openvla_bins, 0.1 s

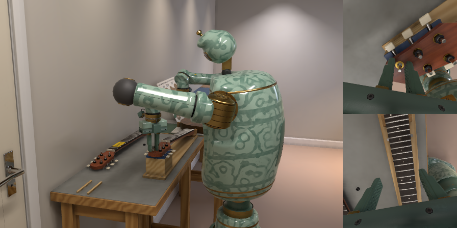R 61 10 2012, 0 98 22, 98 5 -21, 70. L -77 145 1562, -1 98 22, 89 -9 44, 20. Base. Camera 606, 1 -98 -22

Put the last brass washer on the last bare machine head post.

114 136 127 128 111 124 69 127 124 126 128 128 128 67 128 128 128
